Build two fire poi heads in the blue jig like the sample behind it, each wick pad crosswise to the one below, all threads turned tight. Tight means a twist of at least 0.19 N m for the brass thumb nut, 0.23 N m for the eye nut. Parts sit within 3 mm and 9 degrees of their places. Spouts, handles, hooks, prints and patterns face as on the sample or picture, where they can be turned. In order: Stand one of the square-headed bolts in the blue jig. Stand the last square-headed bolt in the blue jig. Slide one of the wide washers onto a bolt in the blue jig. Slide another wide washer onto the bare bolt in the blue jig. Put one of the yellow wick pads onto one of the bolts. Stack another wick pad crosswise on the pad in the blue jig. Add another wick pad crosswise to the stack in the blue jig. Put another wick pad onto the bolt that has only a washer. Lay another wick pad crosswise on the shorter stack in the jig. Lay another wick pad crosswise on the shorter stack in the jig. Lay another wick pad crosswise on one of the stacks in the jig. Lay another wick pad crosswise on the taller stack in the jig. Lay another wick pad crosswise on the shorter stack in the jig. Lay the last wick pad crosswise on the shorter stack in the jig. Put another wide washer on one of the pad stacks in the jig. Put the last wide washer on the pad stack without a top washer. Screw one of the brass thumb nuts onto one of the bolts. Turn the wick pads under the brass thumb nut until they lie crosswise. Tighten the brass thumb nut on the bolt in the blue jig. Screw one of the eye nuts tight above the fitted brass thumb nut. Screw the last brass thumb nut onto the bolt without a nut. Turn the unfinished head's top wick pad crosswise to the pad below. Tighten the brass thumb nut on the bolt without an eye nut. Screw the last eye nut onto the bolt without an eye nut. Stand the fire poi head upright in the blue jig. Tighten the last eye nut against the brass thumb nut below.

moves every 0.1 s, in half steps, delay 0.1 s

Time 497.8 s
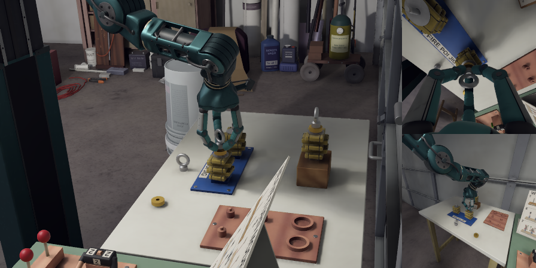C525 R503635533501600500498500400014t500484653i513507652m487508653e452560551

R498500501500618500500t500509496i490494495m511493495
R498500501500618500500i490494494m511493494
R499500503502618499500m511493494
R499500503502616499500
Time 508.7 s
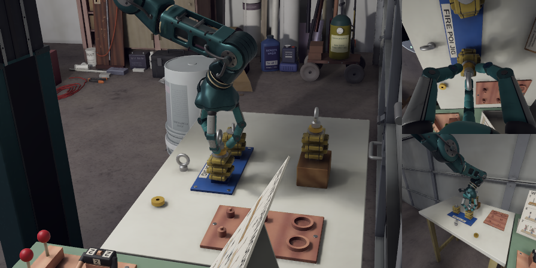C525 R503635533501600500580499440029t500477652i520512652m480511653e466546550

R499498503498386501500
R497502504498388501500
R498500501498388501500
R498500501498386501500
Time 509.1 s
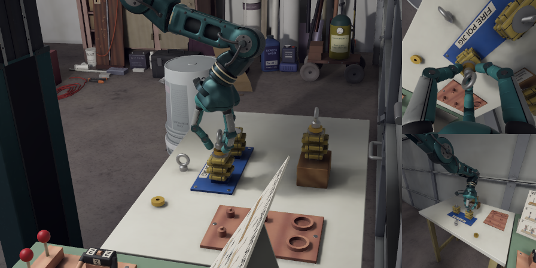C525 R503635533501600500600499508029t500477652i520512652m480511653e465551557

R498500501500386500500
R498502501500388500500
R498500501498388501500
R498500501498386501500
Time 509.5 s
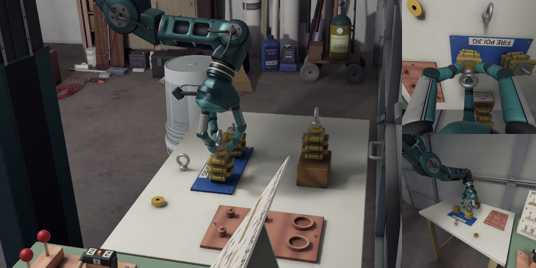C525 R503635533501600501553499585029t500477652i520512652m480511653e451567568

R498500501498388501500
R498500501499402498500
R497500499499422498500
R499500498500452500500
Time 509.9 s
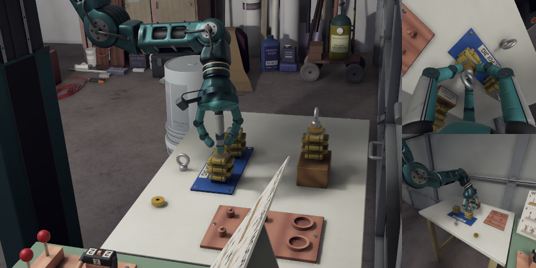C525 R503635533500600501491499600029t500477652i520512652m480511653e440573572

R500500500500480500500
hold
hold
Rt500501500i499499500m502499500
